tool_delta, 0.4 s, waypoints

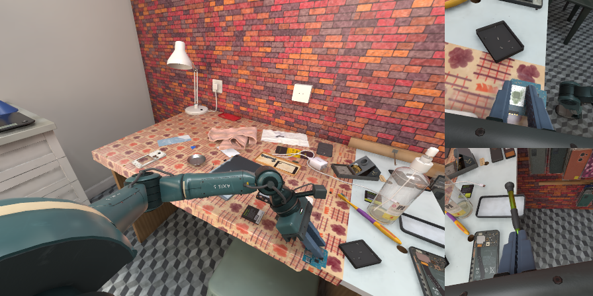R 568 319 146, 26 71 66, 93 0 -37, 1. L 235 438 266, 60 70 -38, -54 1 -84, 22. Base. Head 35 30. Camera 455, 0 51 86, 100 0 0

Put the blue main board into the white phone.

R500500500500500500499 L509500489500500500497 B500500500
